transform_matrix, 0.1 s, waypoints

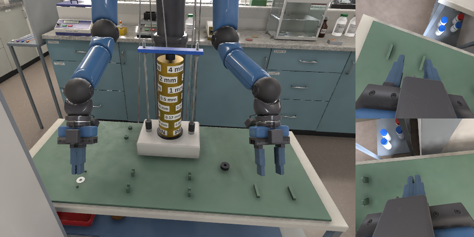R 639 -158 62, 56 8 -82, 14 -99 0, 3. L 588 380 83, 56 12 -82, 21 -98 0, 44. Base. Camera 1061 164 547, -83 -8 -56, -11 99 2
right matrix: 0.814 0.144 0.563 0.639 0.120 -0.990 0.080 -0.158 0.569 0.003 -0.822 0.062; gripper: 0.003
left matrix: 0.801 0.212 0.560 0.588 0.173 -0.977 0.121 0.380 0.573 0.000 -0.820 0.083; gripper: 0.044
base: 0.000 0.000 0.000

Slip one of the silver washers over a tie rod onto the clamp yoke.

right matrix: 0.817 0.068 0.573 0.636 0.055 -0.998 0.040 -0.165 0.575 -0.001 -0.818 0.058; gripper: 0.042
left matrix: 0.802 0.212 0.559 0.589 0.173 -0.977 0.122 0.380 0.572 -0.001 -0.820 0.083
